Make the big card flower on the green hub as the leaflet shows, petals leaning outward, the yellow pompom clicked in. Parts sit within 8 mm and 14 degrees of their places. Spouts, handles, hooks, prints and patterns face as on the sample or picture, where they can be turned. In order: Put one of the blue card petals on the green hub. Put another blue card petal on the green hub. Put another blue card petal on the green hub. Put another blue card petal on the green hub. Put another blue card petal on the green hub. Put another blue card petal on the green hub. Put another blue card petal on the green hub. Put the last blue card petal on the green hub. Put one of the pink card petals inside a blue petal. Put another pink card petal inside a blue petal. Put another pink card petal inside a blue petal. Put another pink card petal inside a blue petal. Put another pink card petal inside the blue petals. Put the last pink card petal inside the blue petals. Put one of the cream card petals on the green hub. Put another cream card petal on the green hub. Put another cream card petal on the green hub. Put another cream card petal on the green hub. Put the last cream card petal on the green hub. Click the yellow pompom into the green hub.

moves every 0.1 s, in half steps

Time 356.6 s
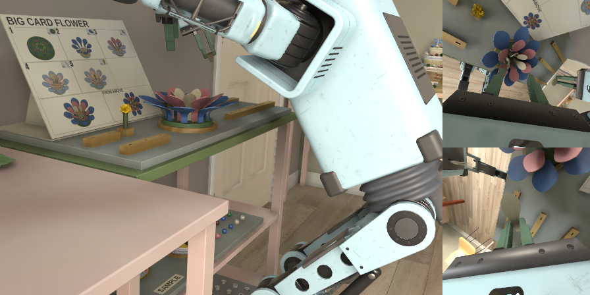C514 R492520608541591491409540489016e537474651 L471511543505587549508451587048e458477441

R510482441488494495500e484492482 L529486529516528516500
R509486449488494495500 L529486529516528516500
R508488459490494495500 L531488527516528518500
R505490468492494497500 L531486529518528518500
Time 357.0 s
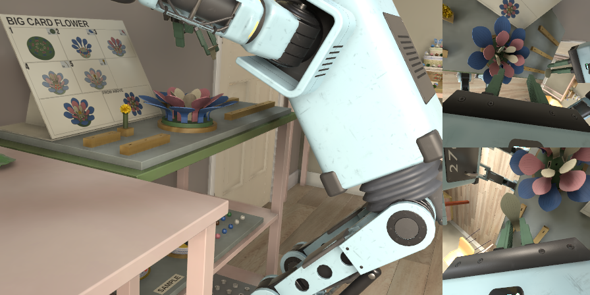C514 R494517597544588486411542482016e533473648 L478508549506581558532443576048e457477443

R504494480494496497500 L529488529518526518500e497496510
R503498490496498498500 L529488531516526520500e495492514
L529488531516526520500e494494519
R500500500 L527490533518524520500
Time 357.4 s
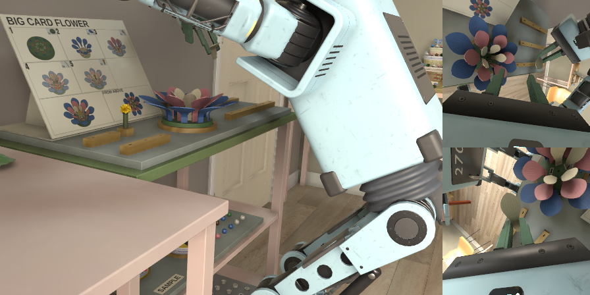C514 R494516595546588485412542479016e532473647 L484505556507574567554441560048e456476446

L527492531518524522500
L527492533518524522500
L525494535518522522500
L525498535518522524500
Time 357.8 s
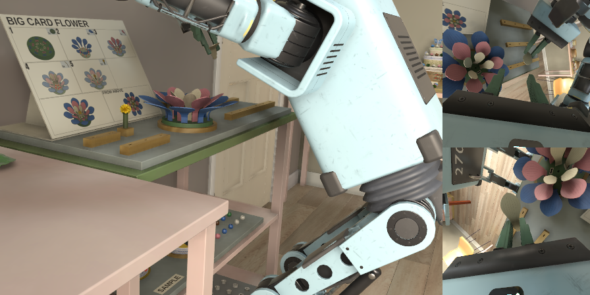C514 R494516595546588485412542480016e532473647 L490504563508566575573445540048e454476451

L521500532516520524500
L515502530514518522500
L511506527514516520500e494500519
L507510527512512517500
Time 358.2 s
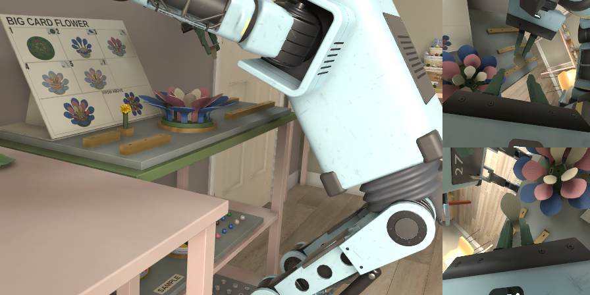C514 R494516595546588485412542480016e532473647 L493505570508558581586454524048e452476457

L505512527509510513500
L503518530505506507500
L501522532
L501520528
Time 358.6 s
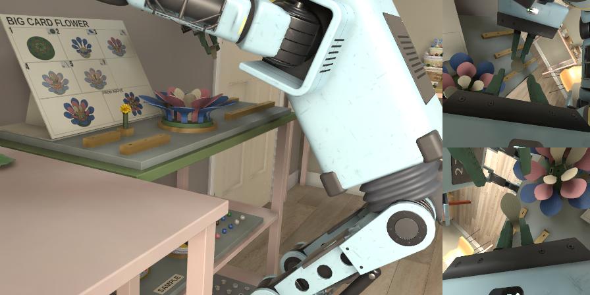C514 R494516595546588485412542480016e532473647 L494509576509556583588458519048e450478464

L502514522
L501508512
hold
hold
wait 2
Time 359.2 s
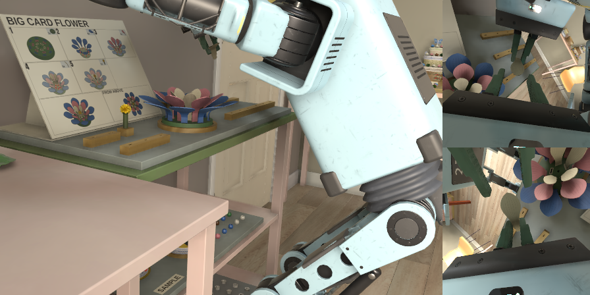C514 R494516595546588485412542480016e532473647 L494510579509556583588457519048e449479468

L503506510500498500500
L504512519500496500500
L504514522
L502514520502498498500e496506522
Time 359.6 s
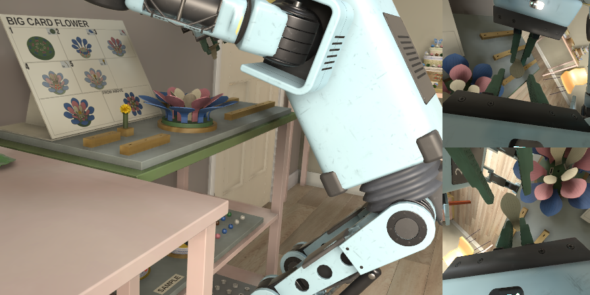C514 R494516595546588485412542480016e532473647 L495512582507556583588457521048e448481472

L502512518
L502510516500500500500
L501508512
L499504508
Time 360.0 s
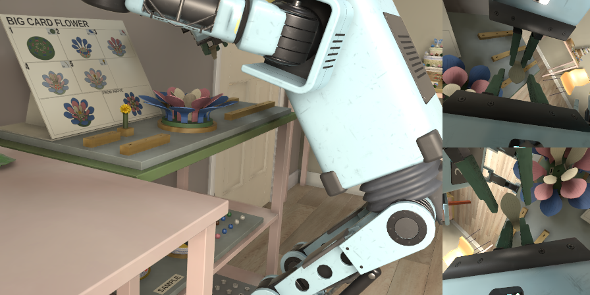C514 R494516595546588485412542480016e532473647 L495515585507555583588457521048e447482476

L500502504
hold
hold
L500500500500500500497
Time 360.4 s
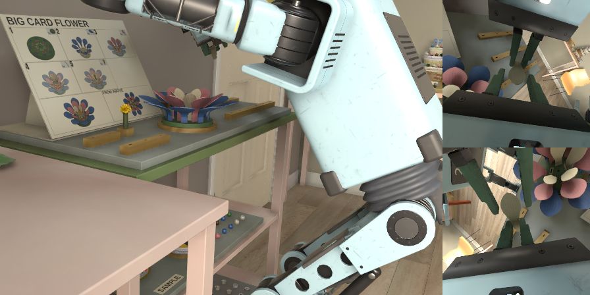C514 R494516595546588485412542480016e532473647 L495515586507555583588457521048e447482477

L500500500500500500497
L500500500500500500497
R500500500500500500497
R500500500500500500497 L500500500500500500497
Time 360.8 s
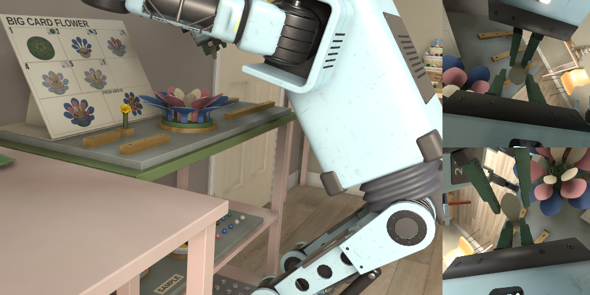C514 R494516595546588485412542480016e532473647 L495515586507555583588457521042e447482477

R500500500500500500497
R500500500500500500497 L500500500500500500497
R500500500500500500497
R500500500500500500497 L500500500500500500497
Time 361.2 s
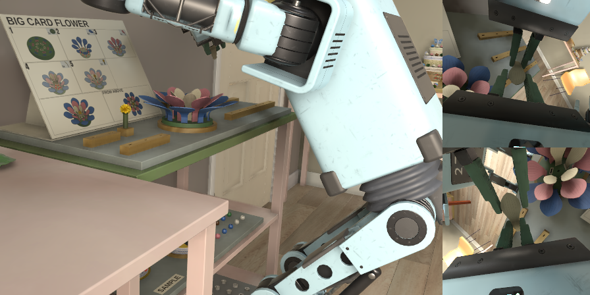C514 R494516595546588485412542480016e532473647 L495515586507555583588457521034e447482477

R500500500500500500497
R500500500500500500497 L500500500500500500497
R500500500500500500497
R500500500500500500513 L500500500500500500497
L500500500500500500497
L500500500500500500497
L500500500500500500497
L500500500500500500497
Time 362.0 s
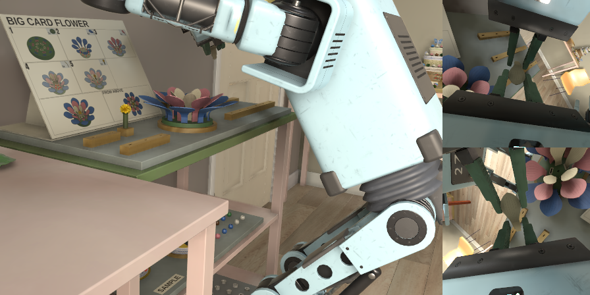C514 R494516595546588485412542480026e532473647 L495515586507555583588457521033e447482477

hold
R500498500
R498494502
R494488501
R490482503
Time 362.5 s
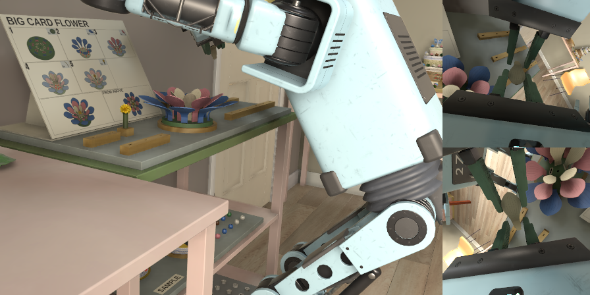C514 R494515595546588485412542480029e532472647 L495515586507555583588457521033e447482477

R487476505
R487474505
R487476505
R490482503
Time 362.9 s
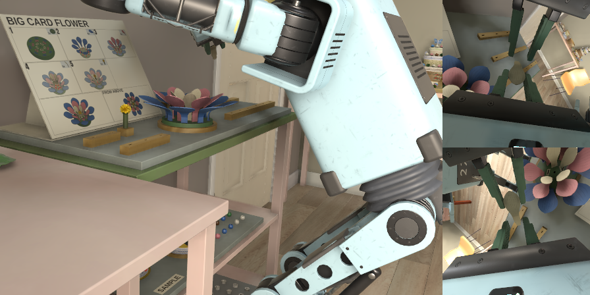C514 R491509596546588484412542480029e531471645 L495515586507555583588457521033e447482477

R492488501
R496494502
hold
hold
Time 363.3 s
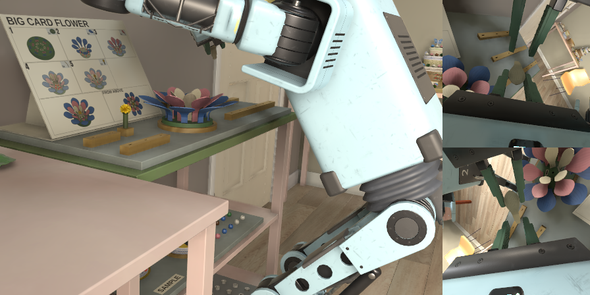C514 R490508597546588485412542480029e531470644 L495515586507555583588457521033e447482477

hold
hold
R494488501e501492494 L498502496494496497500
R487476505e499484488 L497504490488494495500
R483468508502500504500 L497504486485490490500
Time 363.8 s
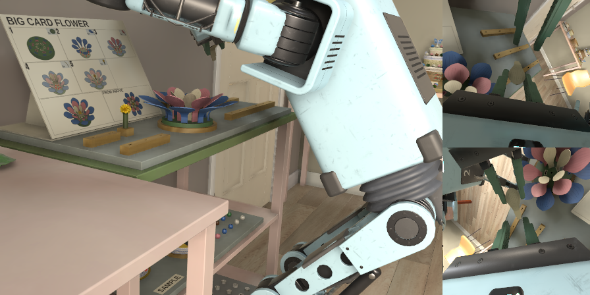C514 R488504597545588485412542480029e530469642 L495515584506560580586456526033e448480477

R482464514503500510512 L496506483481488488500
R491474529506500519500 L494506479477484488500
R503490545509498527500 L494506475473482487500
R517506554511498531500e559488548 L495506473471480487500e512464505
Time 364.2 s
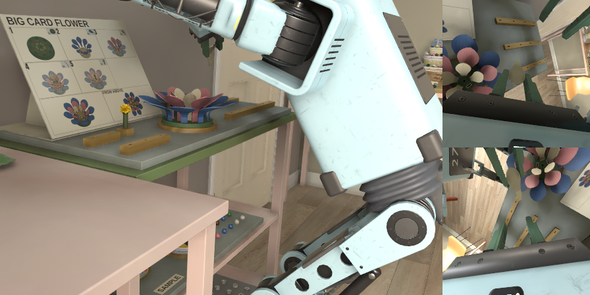C514 R487500605531595490406528481041e535465645 L494517580503573569577454545033e449476477

R524514557511500531500e569494555 L493506473471480489500
R527518555509500527500e569502553 L493506473473478489500
R525518549510500525500 L492506475473476489500
R524518545508500521500 L492506475473476491500
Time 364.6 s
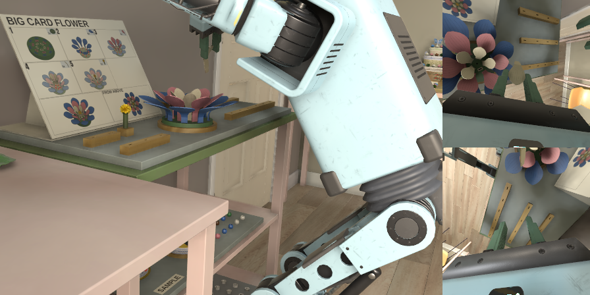C514 R493504616511599497402510482041e550465656 L492518574499585552564460566033e451469479

R520514540506500519500 L494504475473476493500
R515512532507500515500 L494506475472476495500
R512508523505500513500 L492508475474474495500
L492508475474474495500
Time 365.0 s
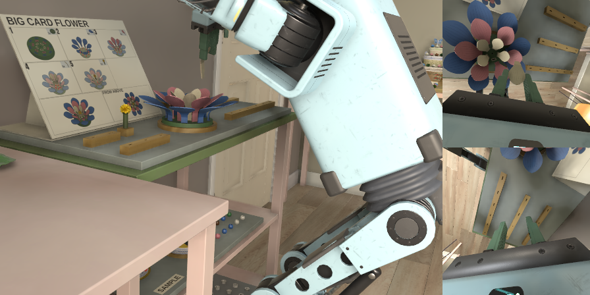C514 R496506623500600501402500483041e559468662 L490519568494594533548473584033e454464483

R502500504 L494508475474474497500
L494510477474474499500
R500500500 L494512477476472502500
L494514479476474502500e507494529
